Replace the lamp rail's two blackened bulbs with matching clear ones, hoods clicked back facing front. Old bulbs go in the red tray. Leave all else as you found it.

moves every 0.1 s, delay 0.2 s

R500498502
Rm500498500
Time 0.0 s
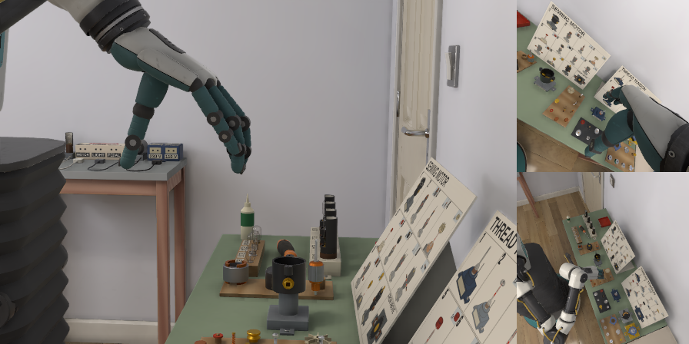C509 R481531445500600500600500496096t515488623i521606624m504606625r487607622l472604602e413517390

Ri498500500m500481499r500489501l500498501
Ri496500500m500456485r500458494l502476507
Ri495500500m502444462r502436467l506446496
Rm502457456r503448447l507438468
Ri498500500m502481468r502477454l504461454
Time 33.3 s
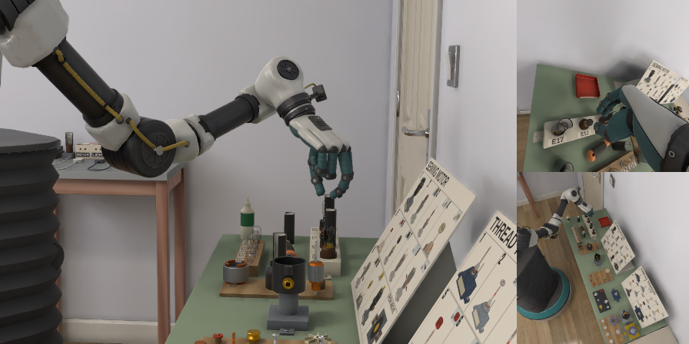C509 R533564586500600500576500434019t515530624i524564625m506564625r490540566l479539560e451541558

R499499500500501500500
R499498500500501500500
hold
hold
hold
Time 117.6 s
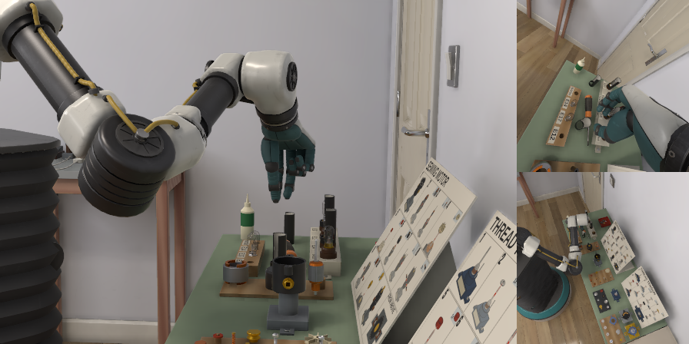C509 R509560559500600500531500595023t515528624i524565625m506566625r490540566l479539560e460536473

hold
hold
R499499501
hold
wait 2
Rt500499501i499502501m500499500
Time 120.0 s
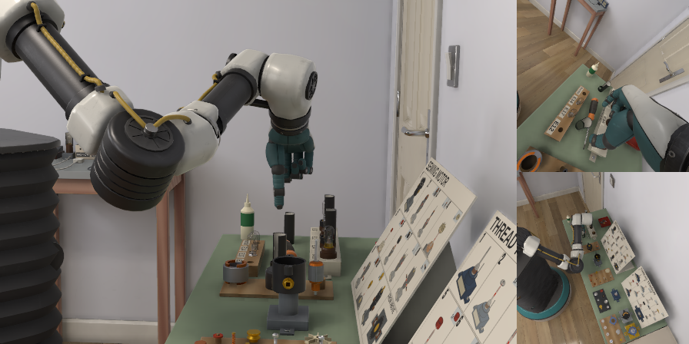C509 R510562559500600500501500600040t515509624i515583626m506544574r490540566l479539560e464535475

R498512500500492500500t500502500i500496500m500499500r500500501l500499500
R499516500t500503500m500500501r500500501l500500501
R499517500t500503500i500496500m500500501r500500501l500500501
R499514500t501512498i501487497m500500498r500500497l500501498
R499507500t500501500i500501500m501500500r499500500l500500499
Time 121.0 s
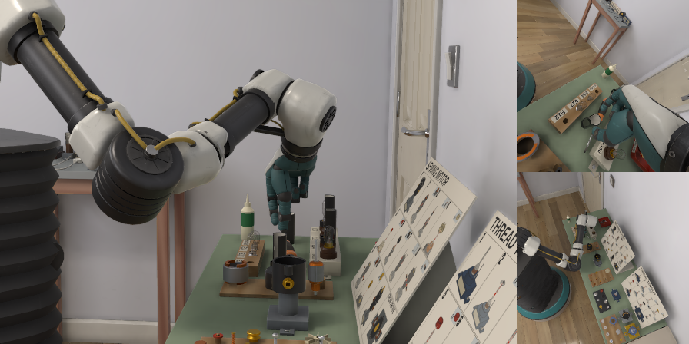C509 R510572559499600500479500598023t515520624i516574625m506543574r490540566l478539559e462541483

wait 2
R499500501t500501500i500499500
R499508501500502500500t500503500i500497500m500500499r500500499
R499517500500504500500t501508499i501492499m500500497r500500498l500500499
R499521500t500502500i500497500m500500499r500500499l500499500
R498519500t500498500i500502500m500500501r500500501
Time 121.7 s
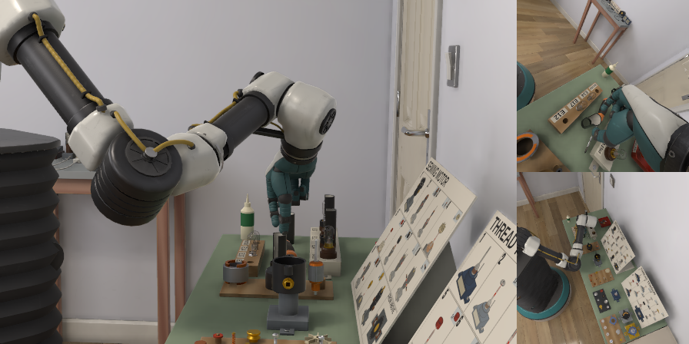C509 R510574559499600500480500598023t515520624i515574625m506543574r490540566l479539559e461542483

R499511500t500496501r500500501l500500501
hold
hold
hold
hold
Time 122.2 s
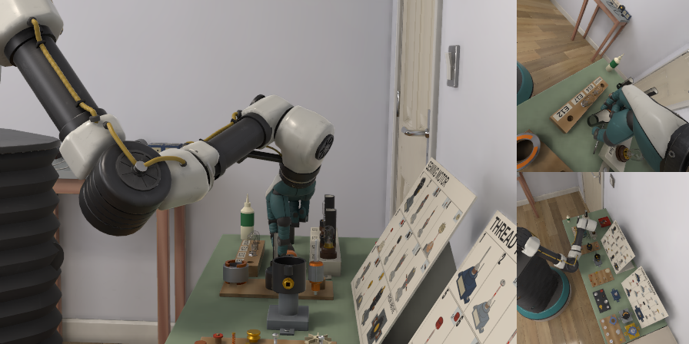C509 R510583559499600500482500598023t515520624i515574625m506543574r490540566l479539560e458546485

hold
Rt500506500i500496500
hold
Rt500506500i500496500
Rt500505500i500496500
Rt500504500i500496500
Rt500504500i500496500
Rt500501500i500499500
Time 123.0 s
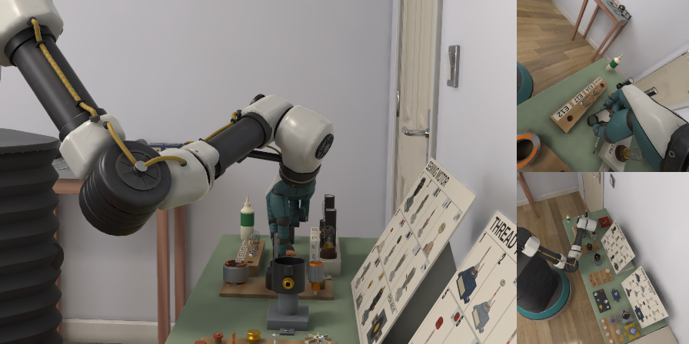C509 R510583559499600500482500598014t515527624i515569625m506543574r490540566l479539560e458546485

Rt500505499i500495499m500500499r500500499l500500499
Rt501509497i501491497m500500497r500500497l500500497
Rt501511497i501489497l501500497
R498494500m500500497r500500497
R498487500t500511497i501490498m500500497r500500497l501501497
R499475500m500500497
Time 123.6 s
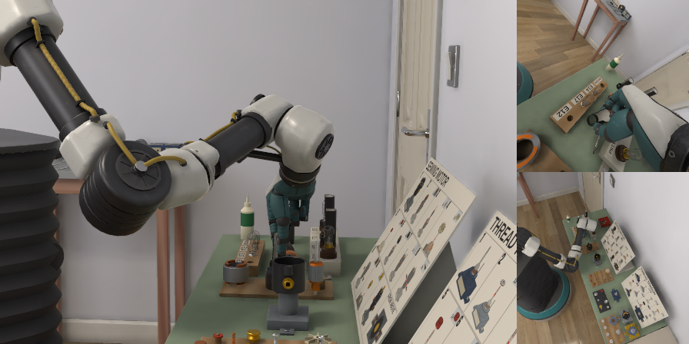C509 R510583559499600500482500598011t515529624i515567625m506543572r490540564l479539557e458546485

R500463501t501511497m500500497r500500497
R501458500500501500500i501489497m500500497r500500497l500500498
R503461499500503500500
R512469496500507500500m500500497r500501497l500500498
R524481493500513500500
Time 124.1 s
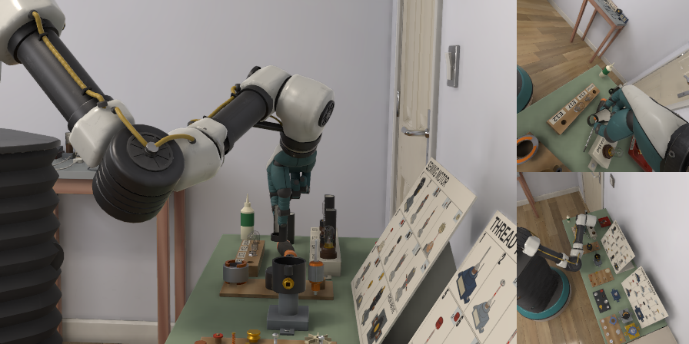C509 R510569559499600500483500599010t515530624i515567625m506544567r490540560l479540554e463539481

R533492491500519500500
R538497490500522500500m500501498r499501499l500501499
R532500491500518499500
R521502494500512499500
R510502497500506499500m500501499r500502499l500501499
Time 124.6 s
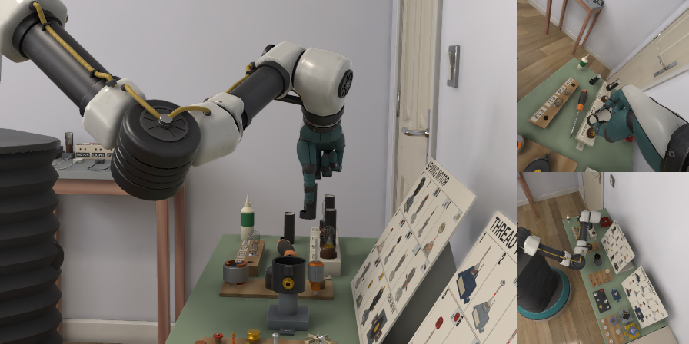C509 R524560555498600500510500600011t515530624i515567625m506544564r490541557l479540552e468532479

hold
R499499500
hold
hold
R499506500
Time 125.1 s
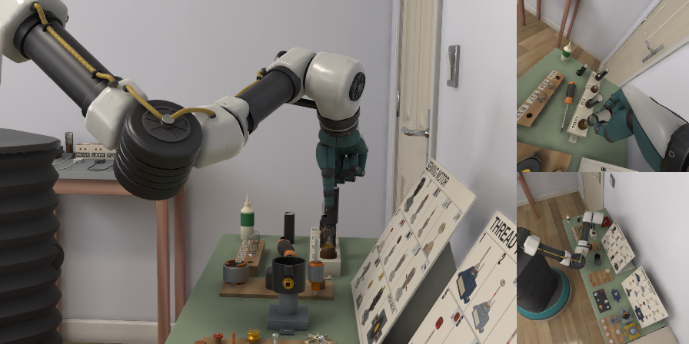C509 R530562553499600500521500598011t515530624i515567625m506545562r490543556l478542551e469532479

R499514499500499500500
R498518499
R498518500
R498517500
R499515500
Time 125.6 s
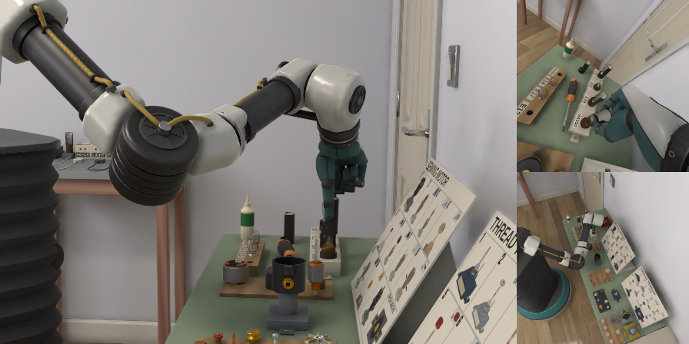C509 R530567553499600500520500598011t515530624i515567625m506545562r490543556l478542551e467535480

R498513500
R497511500
R497512498
R497515497
R496517497
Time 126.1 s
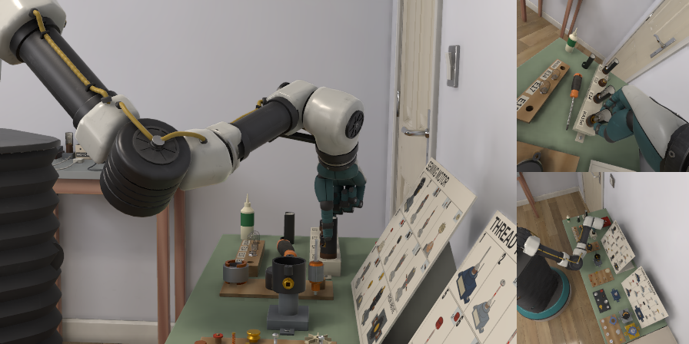C509 R530575553500600501520500598011t515529624i515566625m506545562r490543556l478542551e464538482

R496519496
R496520496
R496519496
R496514497
R497509498
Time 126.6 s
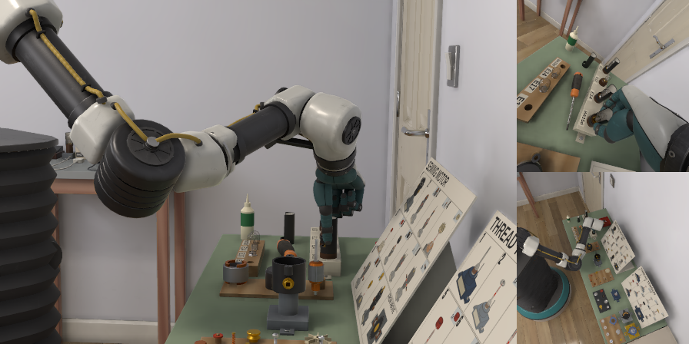C509 R530576553502600502520498598012t515529624i515566624m506546561r490543556l478542551e464539482

R498504499
R499499500
R499499500499500500500
R499499500
hold
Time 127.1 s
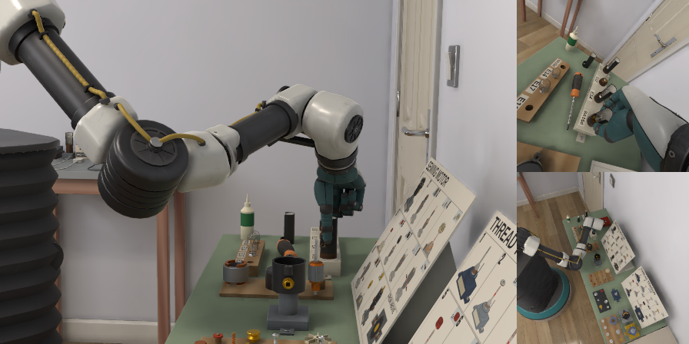C509 R530576553499600501520499598012t515529624i515566625m506545562r490543556l478542551e464539482

hold
Rt500509498i501492499
R499499500500501500500t500503500i500497500
Rt500499500i500501500
R499498499t500497500i500503500
R499492500t500495500i500505500
R499482501t500493500i500507500m500499505r500498504l500498504
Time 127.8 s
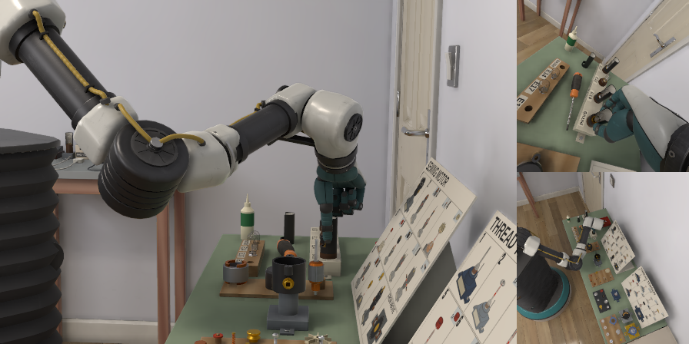C509 R530576553500600501521499598013t516528625i515567625m506545562r490543556l478542551e464539482

R499471501500499500500i500504500m500499506r500499503l500499503
R499466501m500500506r500498507l501498506
R497472506m500500506r500500504
R495481513m500500505r500500504l500500503
R491491525m500499505r500500502l500500502
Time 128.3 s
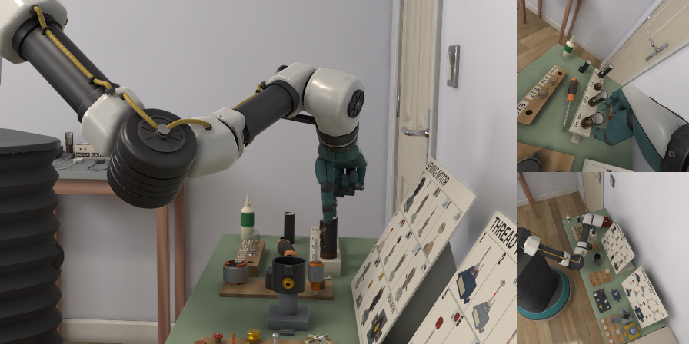C509 R530566553500600500520500598023t515521624i515574625m506544568r490542560l478540554e467534480

R487497537r500500502l500500502
R484500547l501499502
R482501554499501500500r500499501
R481501557r500499501
R481500557r500499501
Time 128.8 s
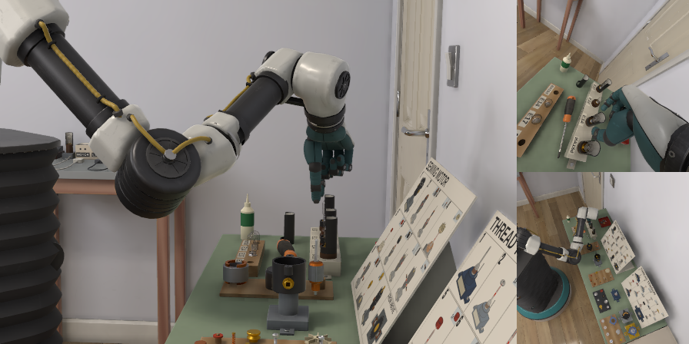C509 R526561569500600501520499598023t515520624i515573625m506543574r490541565l478539559e466544499

R483500550
R486502541
R490509527
R493517517
R496521508
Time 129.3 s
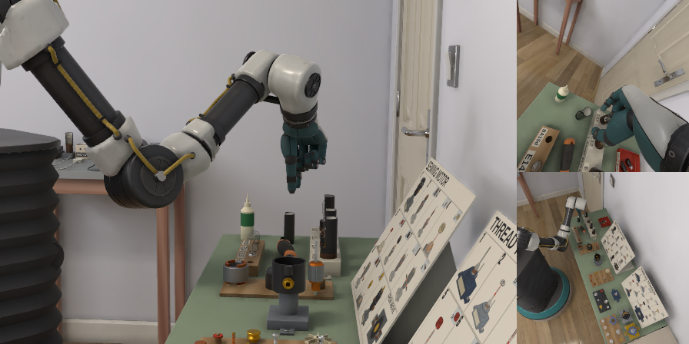C509 R517563597499600500521501598023t515520624i515573625m506543574r490540566l479539559e455550535

R498519503
R499511500
hold
hold
hold
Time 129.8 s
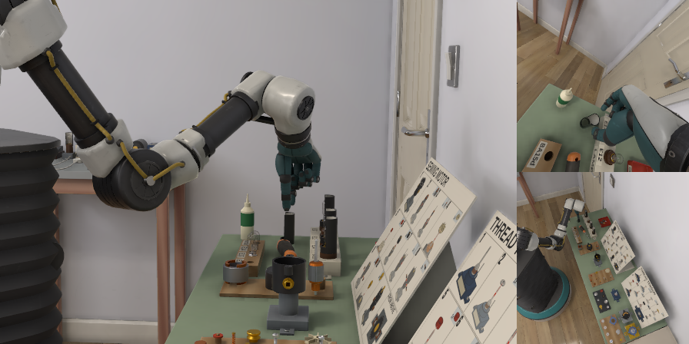C509 R516572602499600500521500598023t515520624i515573625m506543574r490540566l479539559e451551538

R499499500
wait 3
R498508500500502500500
R497518501500504500500
R497523501
R498518500
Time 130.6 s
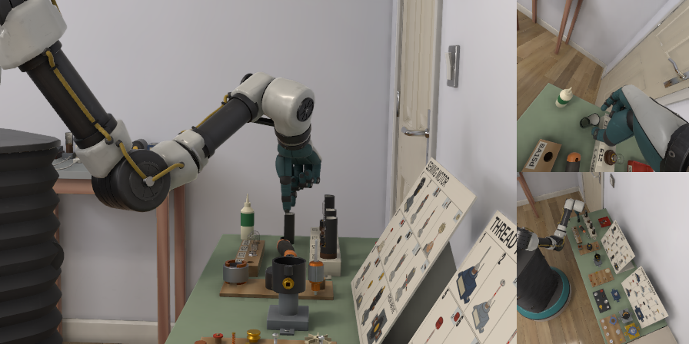C509 R516574602499600500522500597023t515520624i515573625m506543574r490540566l479539559e450552538

R499511499
R499503500
hold
hold
Rt499505500i500496500
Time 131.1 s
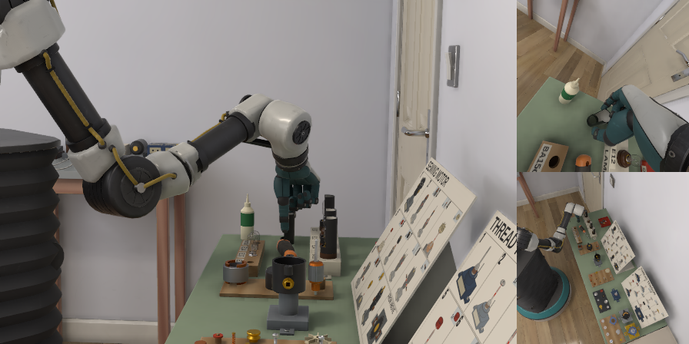C509 R515583602499600500525500597023t515520624i515573625m506543574r490540566l479539559e447554537

hold
Ri500496500
Rt500504500i500496500
Rt500504500i500496500
Rt500504500i500496500
Rt500504500i500496500
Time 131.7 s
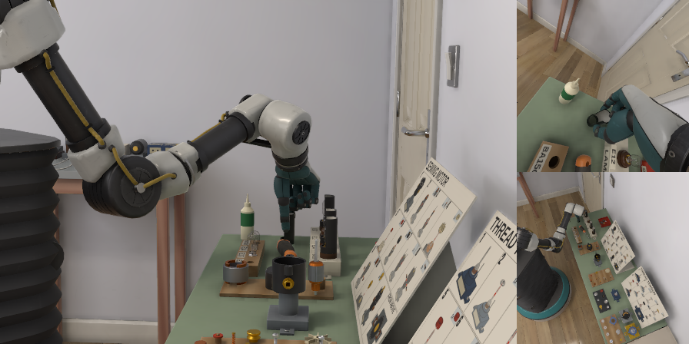C509 R515583602499600500525500597015t515526624i515569625m506543574r490540566l479539559e447554537

Rt500502499i500498499
Rt501506498i501494498m500500498r500500499l500501499
Rt501511497i502490497m500500497r500500497l501500497
R499495500
R499488500i501490498m500500497r500500497l501500497
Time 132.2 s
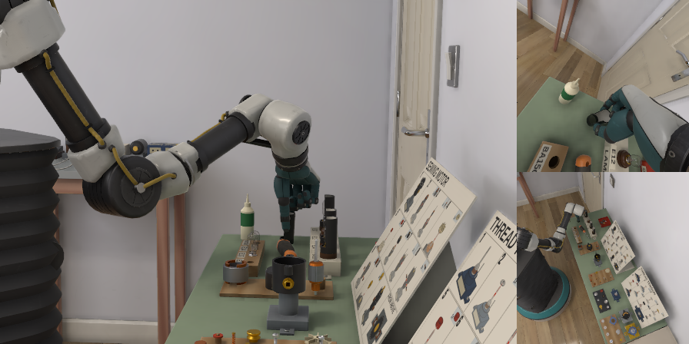C509 R515583602499600500525500597012t515528624i515567625m507544573r490540565l479539559e447554537

R499479500m500500497r500500497l500500497
R499471500m500500497
R499467500m500500497r500500497l500500498
R500465499m500500497r500500497l500501498
R504469495
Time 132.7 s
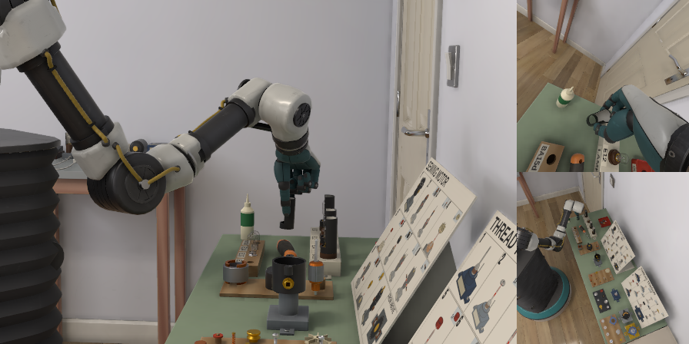C509 R515573602500600500525500597011t515529624i515566625m507544568r490540561l479539554e449553538

R511478489500499500500m500500497r500501498l500501498
R519487482
R526494476500499500500
R528497475500498500500m500501498r499501499l500501499
R524499477
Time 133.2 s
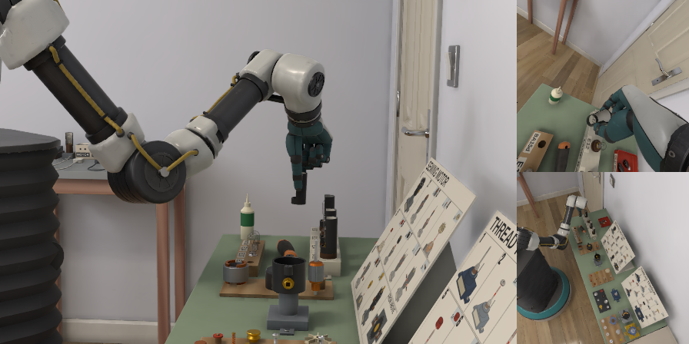C509 R522562596500600500524500597011t515529624i515566625m507544564r491541557l479540552e457548535

R518500482
R511501489r500502499l500501500
R506501494
R501500498
hold
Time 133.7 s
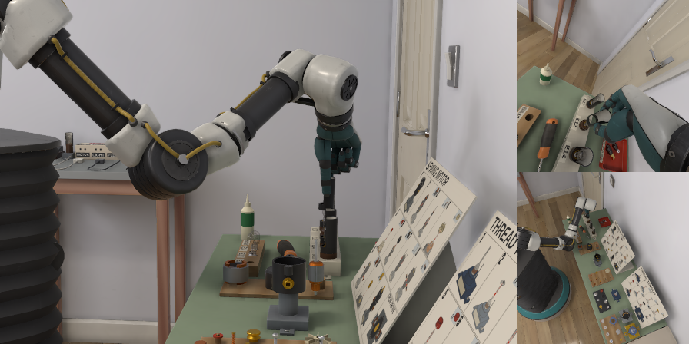C509 R533563586499600500522500598012t515529624i515566625m507545563r490542556l478542551e466544525

hold
R499506500500499499500
R500513500
R499517500500499500500
R498517500
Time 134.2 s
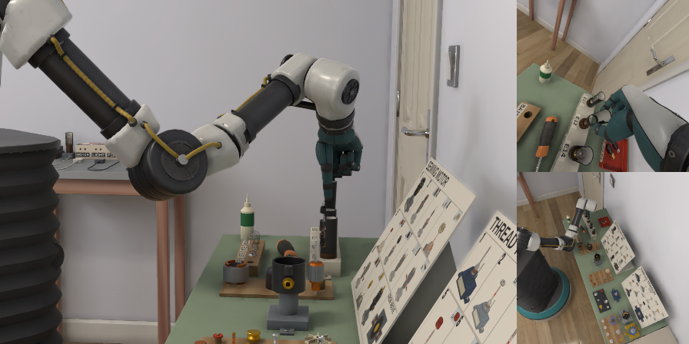C509 R533565586500600500521500598012t515529624i515566625m507545563r490543556l478542551e466544525

R498516500
R498513500
R497510500
R497510499
R497512498
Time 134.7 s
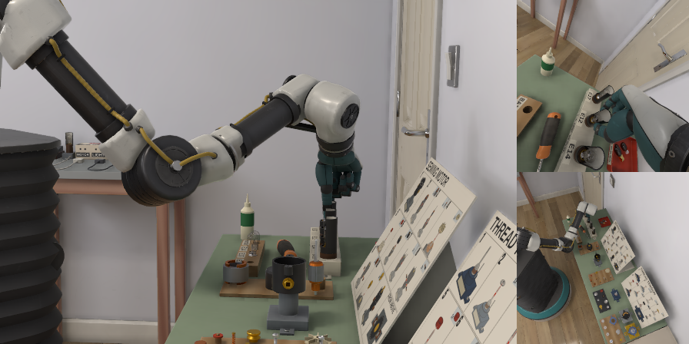C509 R533574586500600500521500598012t515529624i515566625m507545563r490543556l478542551e464546524

R496516497
R496518496
R496519496
R496519496
hold
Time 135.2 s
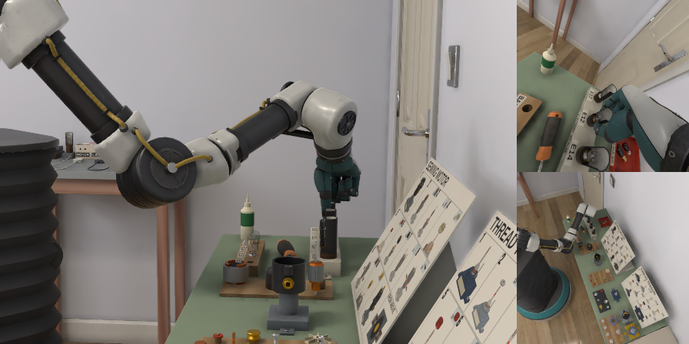C509 R533576586502600502521498598012t515529624i515566625m507545562r490543556l478542551e463547523

R496514496
R497508498
R498503499
R499499500
R499498500
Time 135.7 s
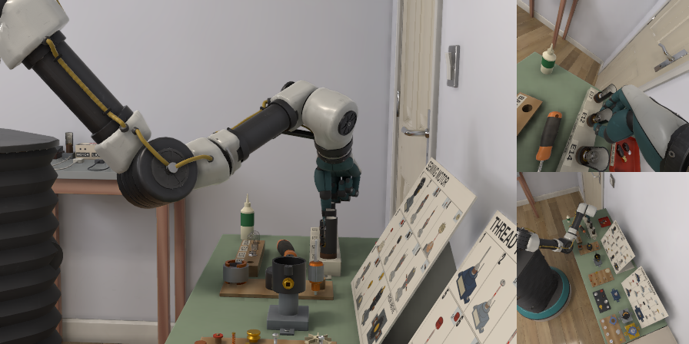C509 R533576586501600501521499598012t515529624i515566625m507545562r490543556l478542551e463547523

hold
hold
R498498500
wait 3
R499499500t500506499i501495499
R499499500500501500500t500501500i500499500
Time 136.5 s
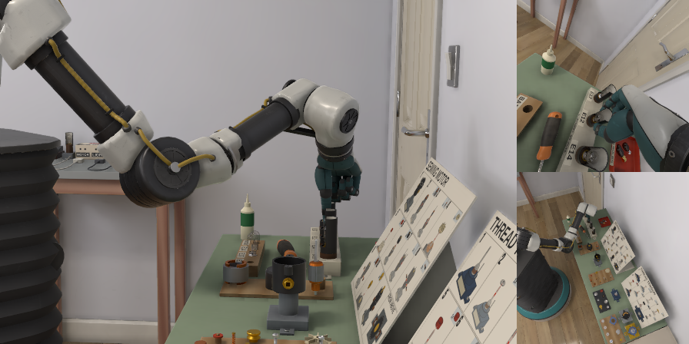C509 R533576586500600500521500598012t515528624i515566625m507545562r490543556l478542551e463547524

Rt500498500i500502500
R499498500t500496500i500504500
R499489500t500493500i500506500m500500502r500499501l500499501
R499477500500499500500i500506500m500499506r500500503l500500503
R499467500i500503500m500498507r500499504l500499504
R496465500500501500500i500501500m500499507r500497504l501498506
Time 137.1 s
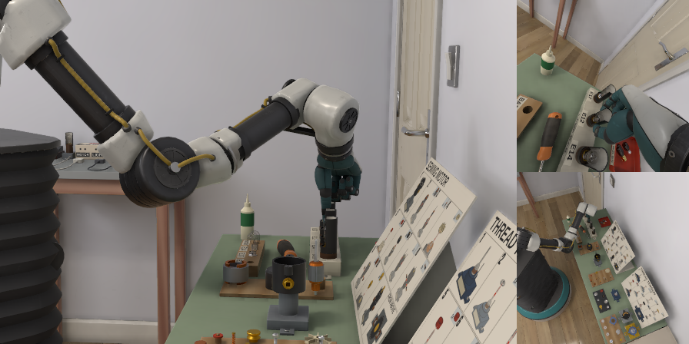C509 R533574586500600500522500598018t515524624i515570625m507545563r490543556l478542551e464546524

R489470501500506500500m499500506r500498506
R480478502500512500500r500500504l500499502
R467482503499520500500r500501503l500500502
R458482504499525500500m500500501r500500502
R462485503500522500500
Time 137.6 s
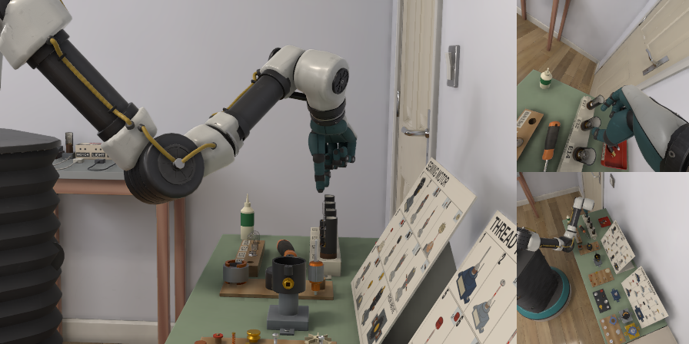C509 R529560586500600500530500596023t515520624i515573625m506543573r490540563l478540558e464546524

R472488502500517500500m500500501
R486494501500509501500r500500501l501499501
hold
R499499499
hold
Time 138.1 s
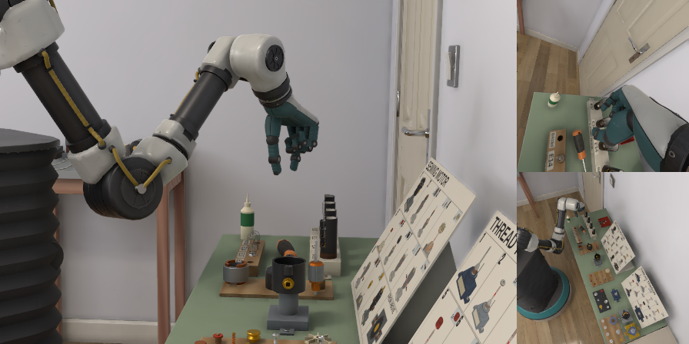C509 R513553588500600501560499580023t515520624i515573625m506543574r490540565l478539559e448554534

hold
hold
hold
hold
hold
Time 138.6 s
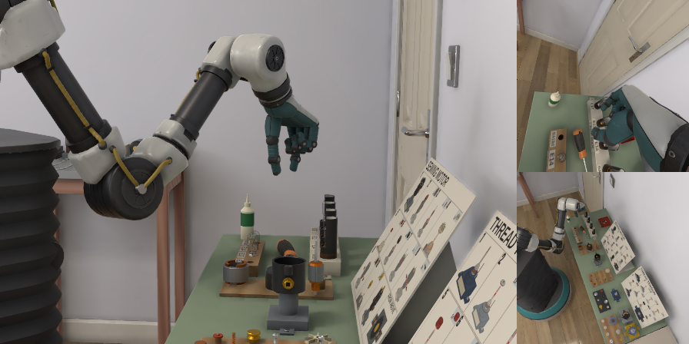C509 R513553587499600500560500580023t515520624i515573625m506543574r490540566l479539560e448554534

hold
hold
hold
hold
hold
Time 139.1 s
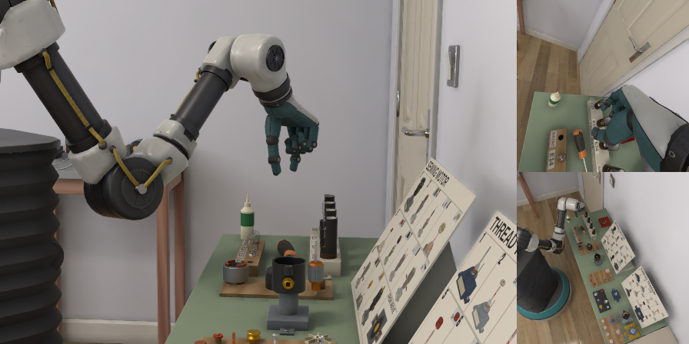C509 R513553587499600500560500580023t515520624i515573625m506543574r490540566l479539560e448554534

done
